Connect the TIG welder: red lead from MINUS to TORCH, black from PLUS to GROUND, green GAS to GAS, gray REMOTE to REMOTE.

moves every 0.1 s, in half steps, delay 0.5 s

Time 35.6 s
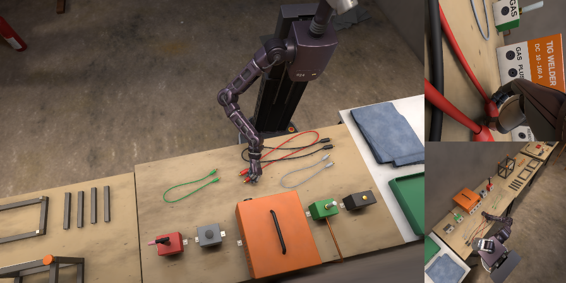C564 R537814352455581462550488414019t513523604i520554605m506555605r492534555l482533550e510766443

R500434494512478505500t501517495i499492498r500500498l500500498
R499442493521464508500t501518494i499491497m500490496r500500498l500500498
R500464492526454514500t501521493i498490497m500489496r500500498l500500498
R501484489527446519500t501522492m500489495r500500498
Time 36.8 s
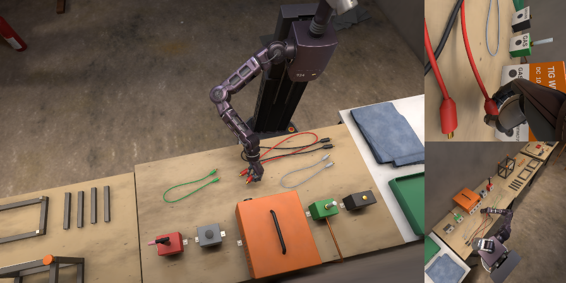C564 R537801348459582461585519450017t514525604i519554605m506554605r492534548l482534544e501746431

R506522462497448524500
R510532451498456515500
R511532452498468507500t497520493m499489496r500501499
R507522469500482503500
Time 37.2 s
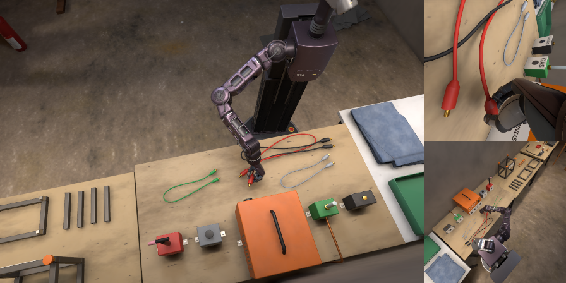C564 R537800346459577451591539485017t515525604i520555605m506554605r491535547l482535543e502742425

R505510488
hold
hold
R501498501
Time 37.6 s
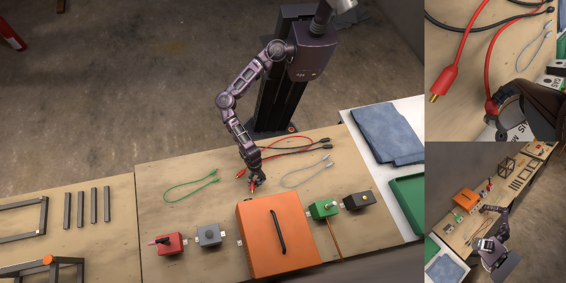C564 R538805338467571438584552513017t515525604i520554605m506554605r491535547l482535543e509743418

hold
R499496490497492500500
R497492476497484500500
R494488463494478500500
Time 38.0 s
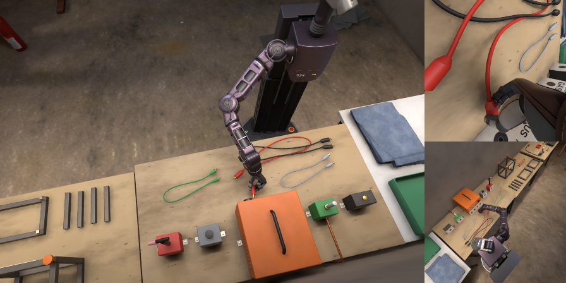C564 R539806336468571437584552516017t513525604i520554605m505554606r491536547l482535542e510744416

R495490461494476500500
R496492471494482500500
hold
hold
hold
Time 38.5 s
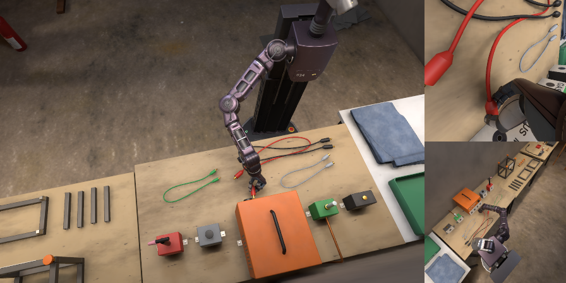C564 R538805333472570434583552520017t513525604i520554605m505554606r491536547l482535542e512744414

hold
Rt497520493m500488495
hold
R501500504
